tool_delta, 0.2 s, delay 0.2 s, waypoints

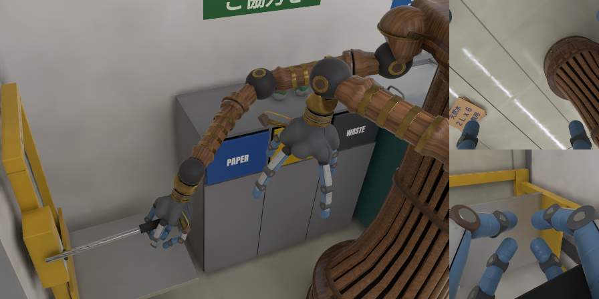R -181 1105 905, -38 91 -19, -86 -27 42, 30, tips 0 -25 179, 25 0 179, 0 25 178, -25 0 179. L 192 681 748, -10 99 3, -48 -7 88, 195, tips 0 110 179, 110 0 179, 0 -110 179, -110 0 179. Camera 1951, 2 62 78, 100 -3 0

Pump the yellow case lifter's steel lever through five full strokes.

R480477596498502500501t500500499i500500500m500500500r500500500 L501500502
